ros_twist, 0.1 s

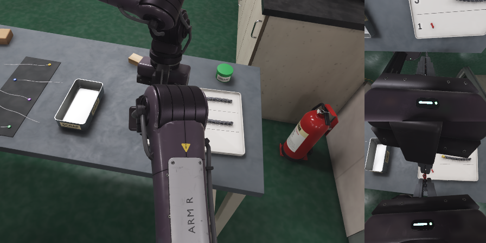R 514 152 168, 24 50 -83, 91 -42 1, 9. L 535 185 170, -16 -20 -97, 77 -64 0, 2. Camera 351 -202 688, 33 51 -80, 89 -45 8

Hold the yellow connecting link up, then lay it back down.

right_twist: {linear: {x: 0.002, y: 0.009, z: -0.018}, angular: {x: -0.10, y: 0.07, z: -0.01}}
right_gripper: {position: 0.000}
left_twist: {linear: {x: 0.000, y: 0.000, z: 0.000}, angular: {x: 0.00, y: 0.00, z: 0.00}}
left_gripper: {position: 0.000}
